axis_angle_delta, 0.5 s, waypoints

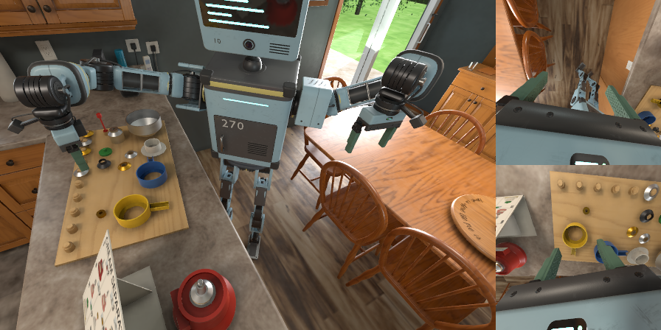R 483 -407 314, 2 0 -100, -63 -78 -1, 68. L 271 403 388, 0 0 -100, 49 -87 0, 110. Base. Camera 875 148 797, -72 -11 -69, -21 98 6

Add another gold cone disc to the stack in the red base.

right position: -11.8 -13.1 -5.9; rotation: 0.01 0.01 -1.00 19.7; gripper: 7.1
left position: 0.0 0.0 0.0; rotation: 0.97 -0.25 0.01 0.1
